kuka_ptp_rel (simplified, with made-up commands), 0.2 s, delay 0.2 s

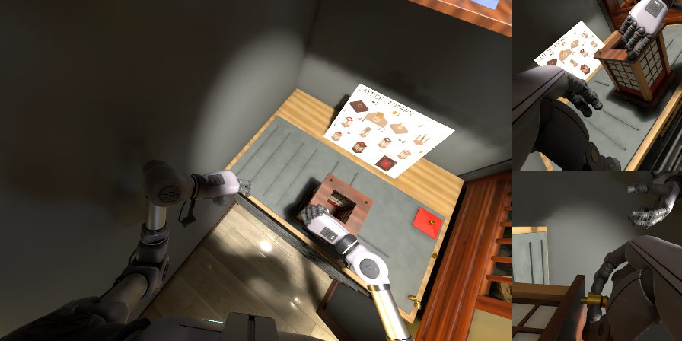R joints -35 32 124 -94 29 56, 346 -176 256, 83 8 -56, 4 98 20, 5, tips 16 30 109, 22 56 110, 5 44 68, -12 41 60, -27 39 54. L joints 4 14 131 -124 100 153, 330 89 323, -5 -18 -98, -51 85 -13, 63, tips 15 -7 124, 24 -86 126, 5 -86 126, -11 -40 66, -27 -38 59. Torso joints 642. Base. Camera 215 7 879, 36 5 -93, 13 -99 0

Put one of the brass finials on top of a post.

R: PTP_REL {A1 -0.06, A2 -0.22, A3 -0.21, A4 0.25, A5 0.08, A6 -0.52}
R: GRIP(0.0)
R: SET_ring({ring_x 0.2, ring_y -0.2, ring_z -1.0})
L: GRIP(63.5)
